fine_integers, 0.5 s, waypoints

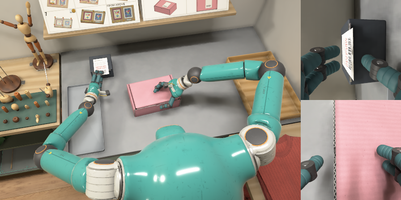R 442 -31 876, 10 63 -77, 98 6 17, 75, tips 0 -46 145, 12 42 147, -12 51 146. L 644 244 861, 92 -33 -21, -20 7 -98, 28, tips 0 23 145, 12 -22 146, -12 -22 147. Base. Camera -192 150 1944, 51 -11 -85, -20 -98 1
44231,-3110,87555,-17671,-19844,-7945,7531,0,-4593,14524,1151,4187,14658,-1152,5109,14636,64378,24423,86139,-11549,16437,-13279,2808,0,2296,14534,1152,-2229,14647,-1151,-2214,14673,0,0,0

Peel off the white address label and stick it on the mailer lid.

44005,-3070,86370,-17720,-19156,-6781,9148,0,-5278,14518,1152,5108,14643,-1151,5942,14635,65465,23946,85901,-11492,16487,-13203,1000,0,1333,14533,1152,-1291,14650,-1152,-1277,14676,2,-4,-1
